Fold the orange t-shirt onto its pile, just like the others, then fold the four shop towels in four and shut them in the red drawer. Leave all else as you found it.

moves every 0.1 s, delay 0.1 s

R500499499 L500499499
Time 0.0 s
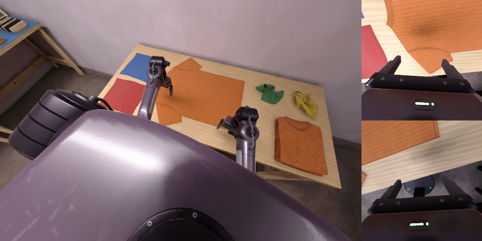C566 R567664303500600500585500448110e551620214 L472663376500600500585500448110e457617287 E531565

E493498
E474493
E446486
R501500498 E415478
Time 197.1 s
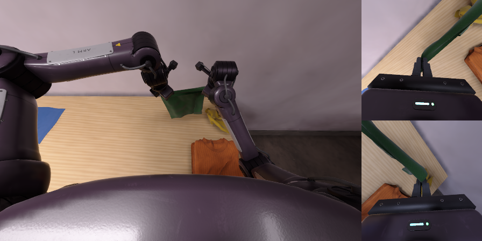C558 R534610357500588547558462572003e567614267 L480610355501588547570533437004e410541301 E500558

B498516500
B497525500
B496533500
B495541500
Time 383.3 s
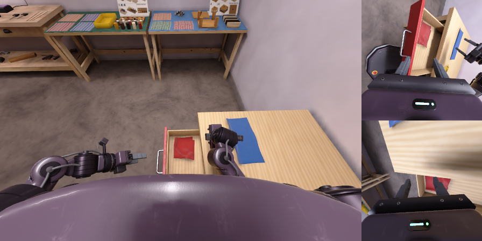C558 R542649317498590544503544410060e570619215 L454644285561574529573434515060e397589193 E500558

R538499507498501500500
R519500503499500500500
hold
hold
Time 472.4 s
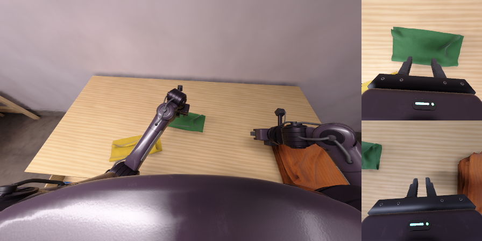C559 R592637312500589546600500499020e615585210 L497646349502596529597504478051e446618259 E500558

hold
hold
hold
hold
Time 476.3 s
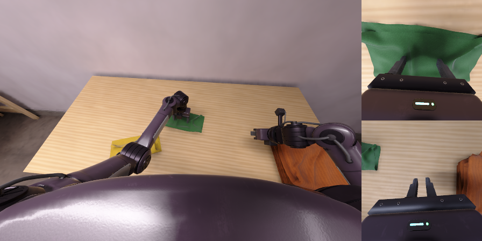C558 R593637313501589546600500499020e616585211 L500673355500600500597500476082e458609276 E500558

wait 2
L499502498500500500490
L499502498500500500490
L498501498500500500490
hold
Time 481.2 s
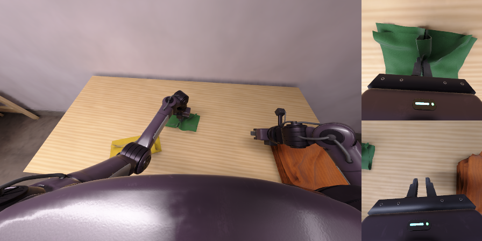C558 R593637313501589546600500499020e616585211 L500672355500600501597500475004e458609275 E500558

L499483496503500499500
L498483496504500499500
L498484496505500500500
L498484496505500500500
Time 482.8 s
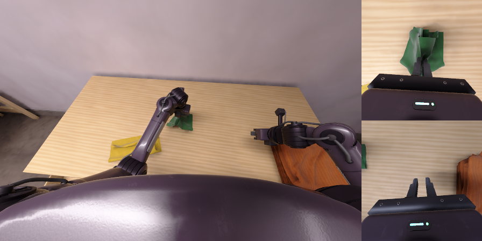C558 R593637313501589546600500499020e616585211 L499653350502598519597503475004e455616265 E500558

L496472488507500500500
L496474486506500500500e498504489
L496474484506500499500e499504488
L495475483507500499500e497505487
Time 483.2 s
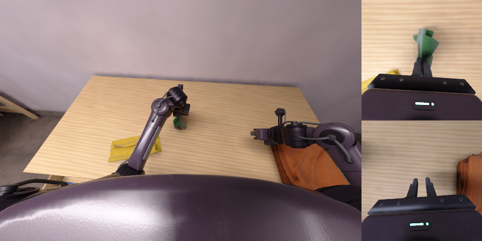C558 R593637313501589546600500499020e616585211 L497641345503596528597504476004e453618259 E500558

L494479479505500501500e495505486
L494484475504500501500e494505485
L494486474503500501500e492504484
L494488475502500502500e492503486
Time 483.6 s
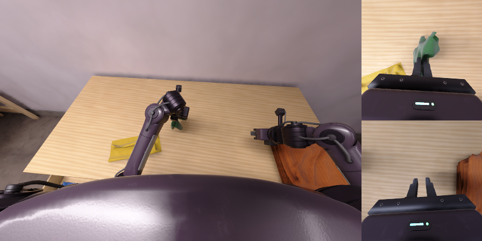C558 R593637313501589546600500499020e616585211 L495632336502593536597507477004e450621252 E500558

L496493484501499501500e496502493
L498498494e499501498
L499499499500500500500e501500501
hold
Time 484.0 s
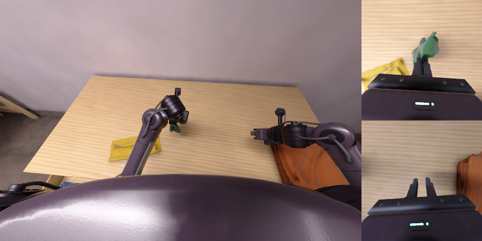C558 R593637313501589546600500499020e616585212 L494630330501593537597508477004e448622248 E500558

hold
hold
hold
L499500499
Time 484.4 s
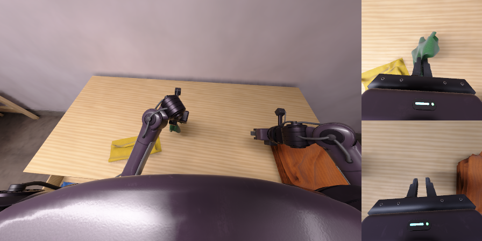C558 R593637313501589546600500499020e616585211 L494630330501593537597508477004e448622248 E500558

hold
hold
hold
hold
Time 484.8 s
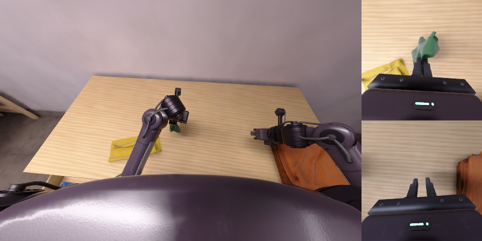C558 R593637313501589546600500499020e616585211 L494630330501593537597508477004e448622248 E500558

hold
hold
hold
hold
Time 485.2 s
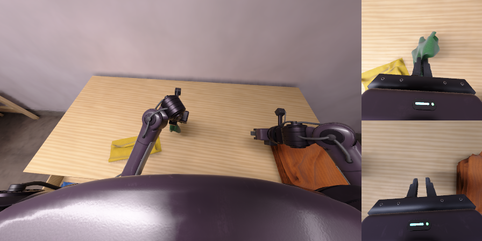C558 R593637313501589546600500499020e616585211 L494630330501593537597508477004e448622248 E500558

hold
B499501501
B494507504
B487517508
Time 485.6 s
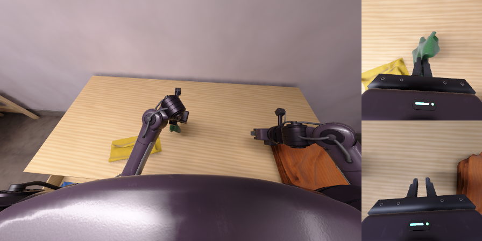C558 R592637313500589546600500499020e616585211 L494630330501593537597508477004e448622248 E500558

B479527513
B472535517
B466542520
B462546522
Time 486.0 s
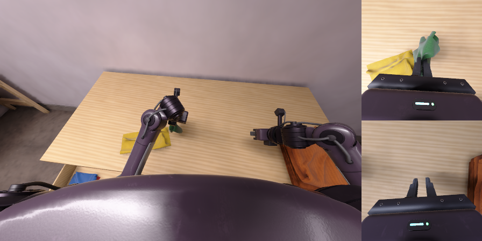C558 R592637312500589546600500499020e618585211 L493630330501593537597508477004e450622248 E500558

B460548524
B460548524
B462546523
B465543522
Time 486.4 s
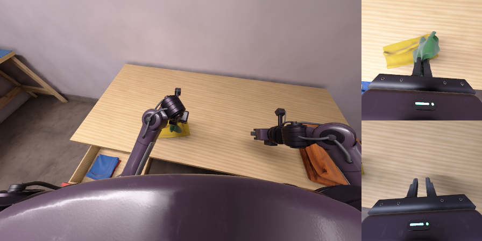C558 R593637313501589546600500499020e619585212 L494630330501593537597508477004e451622250 E500558

B469538519
B476530515
B483521511
B491512506
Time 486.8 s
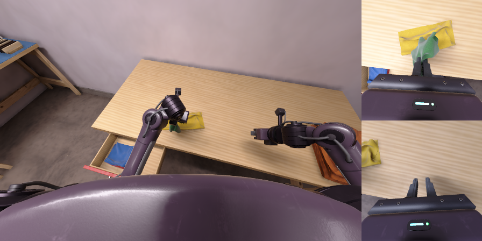C558 R593636314501589546600499499020e619585213 L495630331502593538597508477004e451622250 E500558

hold
hold
hold
hold
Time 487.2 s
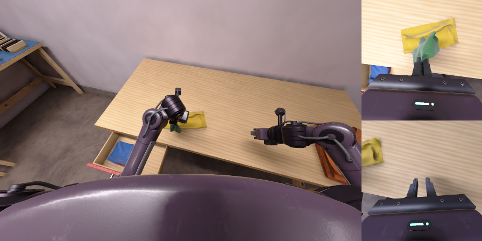C558 R593637313501589546600500499020e616585211 L494630331501593537597508477004e448622248 E500558

hold
hold
hold
hold
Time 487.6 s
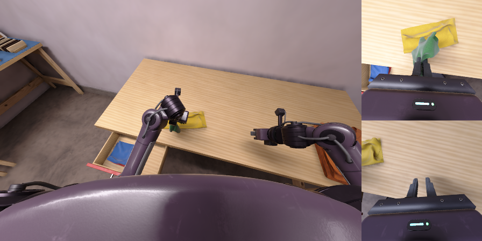C558 R593637313501589546600500499020e617585212 L494630330501593538597508477004e448622248 E500558

hold
hold
hold
hold
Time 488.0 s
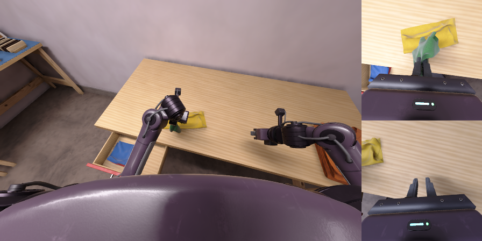C558 R593637313501589546600500499020e616585211 L494630330501593537597508477004e448622248 E500558

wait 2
L499500499
R499496499e500496501 L499500499e497497501
R499491499e500492501 Le495492500
R499487499e500488501 L499500499e492488500
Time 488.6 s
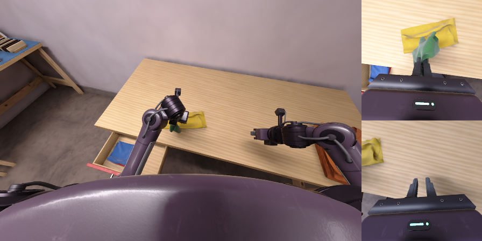C558 R593637313501589546600500499020e616585211 L494631330501593537597508477004e447622247 E500558

R499485499e501485501 Le490486500
R499483499e501483501 Le488483500
R499481499e500481501 Le487481500
R499480499e500481501 Le487480501
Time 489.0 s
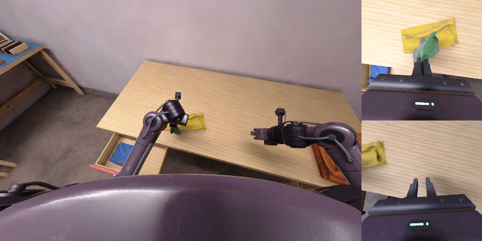C558 R593637313501589546600500499020e616585211 L494637330501593537597508477004e443622247 E500558

R499480498e500481501 Le488481502
R499482498e501482501 Le489482502
R499485499e501485501 L499499499e490484502
R499487499e500488501 L499498499e492487502
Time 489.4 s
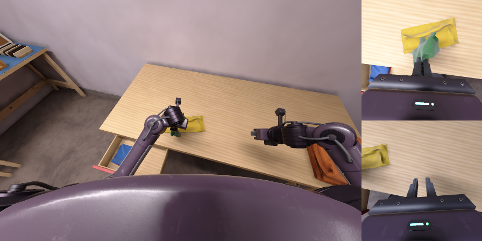C558 R593637313501589546600500499020e616585211 L494645330501593537597508477004e438622248 E500558

R499491499e500492501 Le495491502
R499495499e501496501
hold
hold
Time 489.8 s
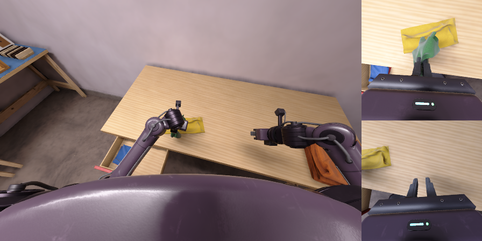C558 R593637313501589546600500499020e616585211 L494649330501593537597508477004e435622248 E500558

hold
L499501485497500500500
L499503471494501499500
L499503466494501499500
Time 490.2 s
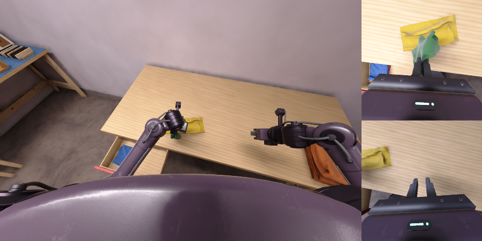C558 R593637313501589546600500499020e616585211 L494649326502594534597507476004e436622246 E500558

L499503466494501500500
L499504467493501500500
L499505467493501499500
L498507468494501498500
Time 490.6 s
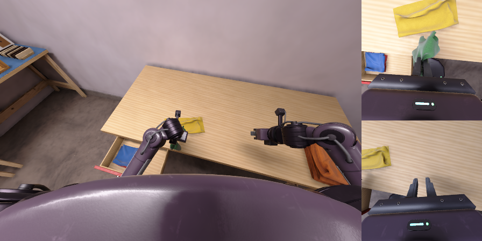C558 R593637313501589546600500499020e616585212 L494651312503597525596504474004e439623234 E500558

L496510469496500498500
L495512470497500498500
L495513471497501497500
L495516475496501497500
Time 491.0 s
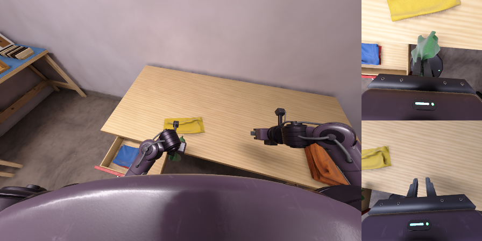C558 R593637313501589546600500499020e616585212 L493656299506598519596499473004e436622223 E500558

L496520479496500497500
L497525484496500497500
L497528488495500497500
L497529489495500497500
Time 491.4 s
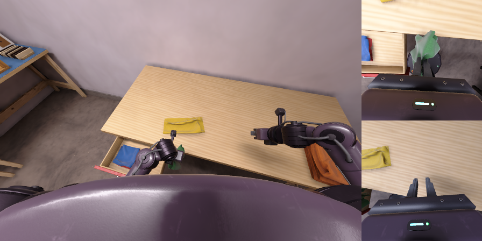C558 R593637313501589546600500499020e617585212 L491666291510599513596493472004e431620215 E500558

L498529489496500497500
L496529492497500498500
L495530495496500498500
L495530497496500498500e500501506
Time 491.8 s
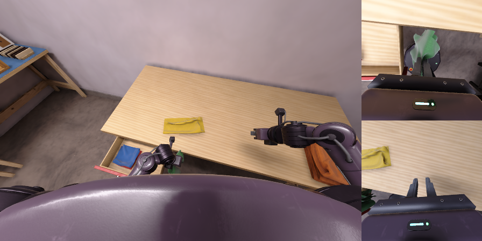C558 R593637313501589546600500499020e617585212 L490679287514599506595489473004e430619213 E500558

L497527497497500499500e498501509
L497516499e498501505
L499505498499500499500e501501501
Le501500500
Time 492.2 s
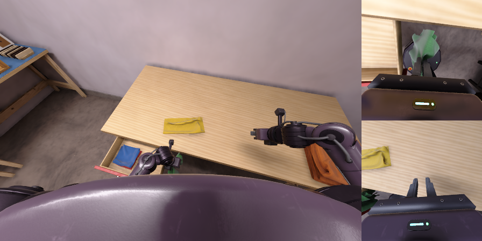C558 R593637313501589546600500499020e617585212 L489689287515599502595486473004e430619215 E500558

hold
hold
hold
hold
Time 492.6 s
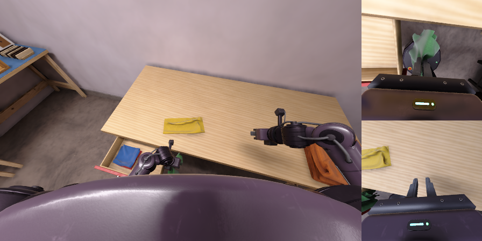C558 R593637313501589546600500499020e616585212 L489689287515599502595486473004e430620215 E500558

hold
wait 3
L491504501499500497500
L482508503498500495500
L479510503497500494500
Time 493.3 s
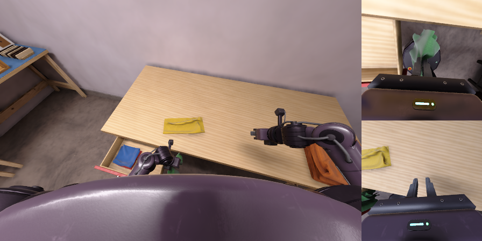C558 R593637313501589546600500499020e616585212 L488690287517599501595484473004e432619214 E500558

L479510503498500494500
L479511503498500494500
L479510503497500495500
L479509503497500495500
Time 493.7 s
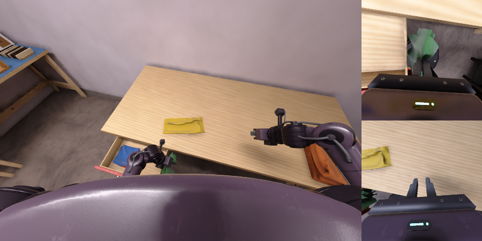C558 R593637313501589546600500499020e617585212 L479694289526597498593475474004e440619212 E500558

L479509503497500494500
L478508503497500494500
L478508503498500495500
L478508503498500495500
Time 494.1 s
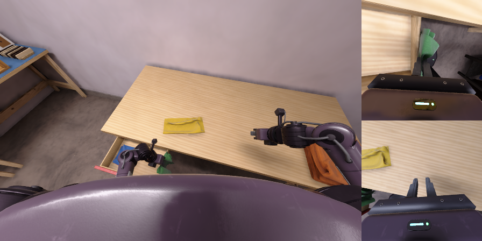C558 R593637313501589546600500499020e616585212 L470698290534594493591466475004e447621217 E500558

L478508503498500494500
L479509504497500495500
L480510505497501495500
L480510505498501495500
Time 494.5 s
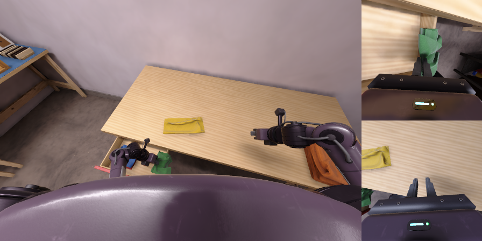C558 R593637313501589546600500499020e617585212 L461702292541591490588458476004e445623226 E500558

L479511504498500495500
L480511504499500496500
L481512505499500496500
L482514504499500497500
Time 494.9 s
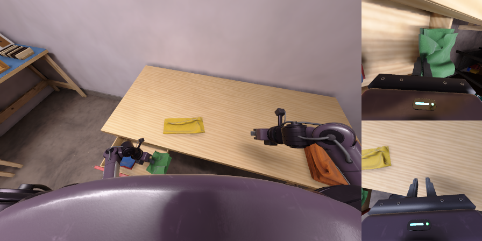C558 R593637313501589546600500499020e617585211 L453707294547587487584451477004e438623235 E500558

L482515504499500497500
L482515504500500497500
L482515504500500498500
L483515503500500498500
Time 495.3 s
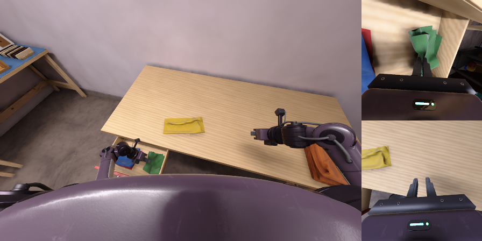C558 R593637313501589546600500499020e617585211 L446713296551585486582447477004e430622243 E500558

L482515504
L481515505500500499500
L482513504
L489508502
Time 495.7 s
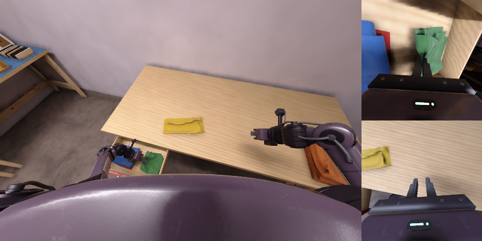C558 R593637313501589546600500499020e617585211 L437721299554583485580444477004e423618252 E500558

hold
hold
hold
hold
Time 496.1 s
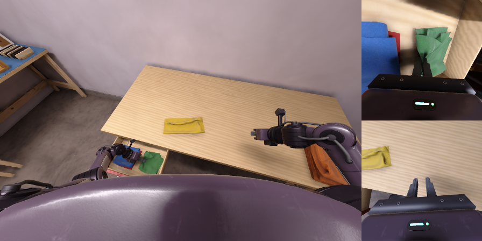C558 R593637313501589546600500499020e617585211 L435723300554583485580444477004e421617255 E500558

hold
L500500499
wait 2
L498503500
L495506500
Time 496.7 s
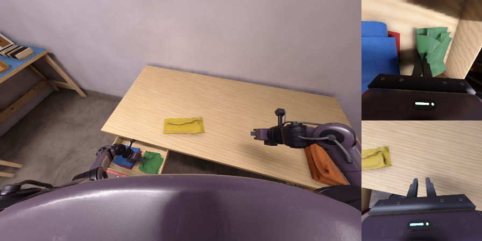C558 R593637313501589546600500499020e617585211 L435723300554583485580444477004e421617255 E500558

L496505500
hold
hold
hold
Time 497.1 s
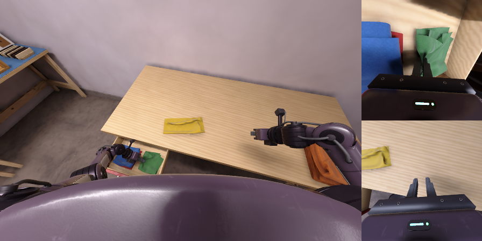C558 R593637313501589546600500499020e617585211 L433725300554583485579444477005e420615259 E500558

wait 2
L499502500e496497506
Le492494511
Le493493512
Le495493512
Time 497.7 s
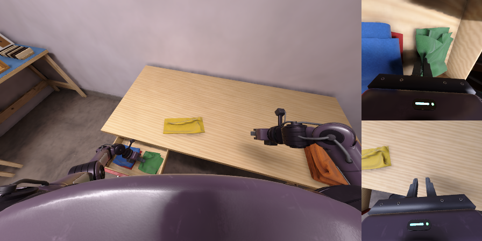C558 R593637313501589546600500499020e617585212 L433724300554583485579444477005e418614261 E500558

Le496493512
L499502499
Le499493514
hold
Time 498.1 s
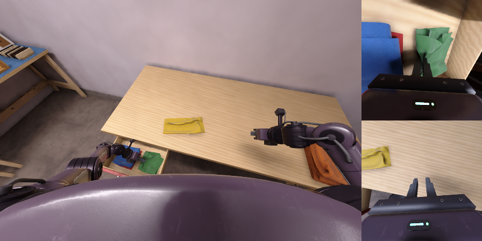C558 R593637313501589546600500499020e617585211 L434725300554583485579444477005e416611265 E500558

L498502499499500501515e502494513
L499501499e501497507
L499500499e500501498
L497500499
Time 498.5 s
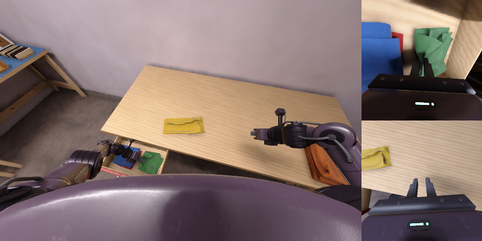C558 R593637313501589546600500499020e616585211 L434724300555582484579443478017e416608270 E500558

L491497501501499501500
L486490502
L486481502
L485475502
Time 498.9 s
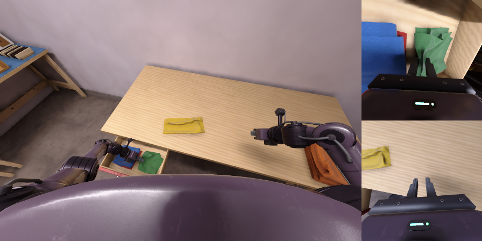C558 R593637313501589546600500499020e617585211 L430721301554583485580444478020e413610265 E500558

L487473502501500501500
L493473502502499503500
L497473500503499504500
L498471500505498505500
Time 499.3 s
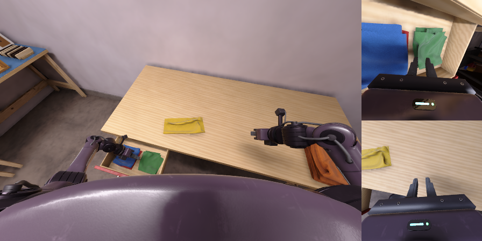C558 R593637313501589546600500499020e617585211 L426709302551585487582447477020e407611253 E500558

L500465502506498507500e481493464
L505461504507498508500e473484469
L511460505508498508500e471479475
L514459506509498508500e471475482
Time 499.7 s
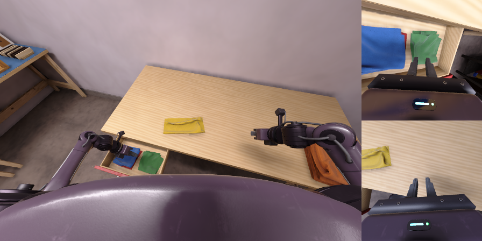C558 R593637313501589546600500499020e617585211 L427694303541591497588459476020e398608237 E500558

L515459506509498508500e477478487
L513464504507498506500e487486490
L507480502504499503500e495495495
L502494501
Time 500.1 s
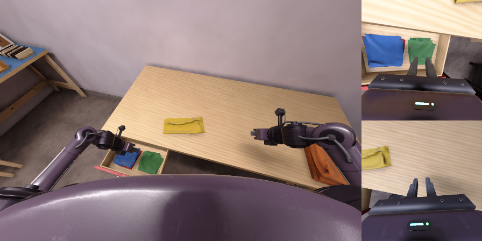C558 R593637313501589546600500499020e617585211 L432678306531595509593472474020e388599231 E500558

hold
hold
L515493508503498502540
L530486516505495504540
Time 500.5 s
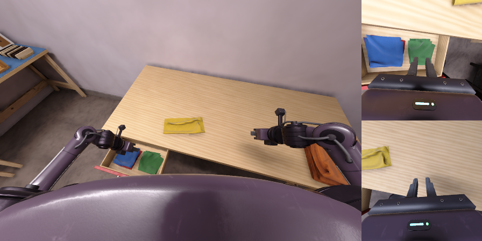C558 R593637313501589546600500499020e617585211 L433678306530595510593473475020e388599230 E500558

L536483519506495505540
L536483520506495505540
L535483520506495505540
L535484519505495505540
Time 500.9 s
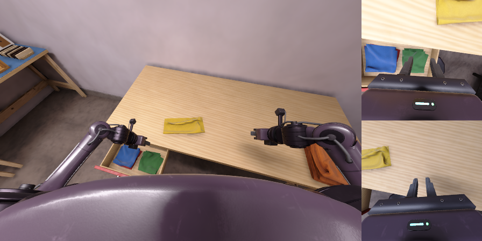C558 R593637313501589546600500499020e617585211 L448670315522595520596482480052e394605235 E500558

L535488518504495504533
L537491518503495504500
L538494516502495505500
L538494516502495505500
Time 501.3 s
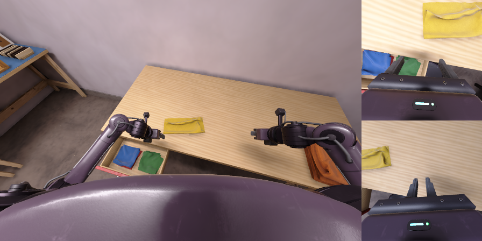C558 R593637313501589546600500499020e617585211 L465666323514595527599490487092e405612246 E500558

L538495516502495504500
L538495517502495504500
L538494517501495504500e548508517
L537495517501496504500e547507510
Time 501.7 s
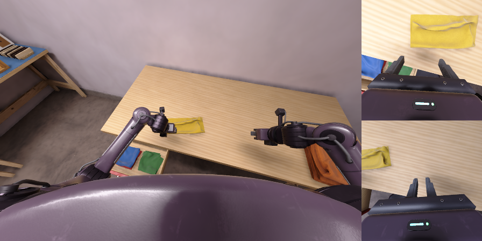C558 R593637313501589546600500499020e617585211 L482664331505595530600497494092e422616258 E500558

L535500519498497503500e539501514
L532505522495497501500e533493524
L532508524494497499500
L528508524494498499500
